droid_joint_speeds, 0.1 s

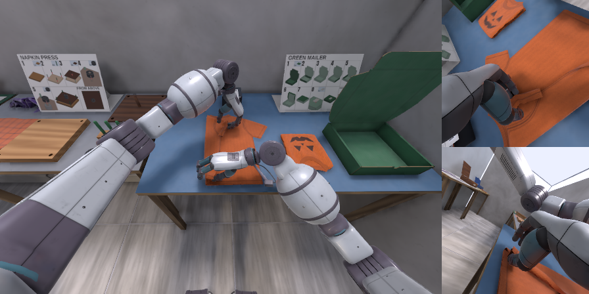R joints 44 30 -29 121 87 -64 -47, 504 48 835, -1 54 -84, 0 84 54, 37, tips 22 30 153, 30 89 155, 6 85 154. L joints 94 12 -59 69 66 -95 -50, 812 -22 841, 5 43 -90, 12 89 44, 40, tips 21 -26 153, 30 -87 154, 6 -85 154. Torso joints 404. Base. Head 0 50. Camera 224 0 1350, 64 0 -77, 0 -100 0

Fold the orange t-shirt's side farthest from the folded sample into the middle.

[0.02, -0.01, -0.01, 0.03, -0.02, 0.00, 0.05, 0.62, 0.000, -0.012, -0.001, 0.000, 0.000, 0.000, 0.000, 0.000, 0.000, 0.00, 0.02, 0.01, 0.03, 0.01, -0.02, 0.01, 0.63, 0.000, 0.000, 0.000, 0.000, 0.000, 0.000, 0.000, 0.000, 0.000, 0.000, 0.000, 0.000, 0.00, 0.00, 0.00]
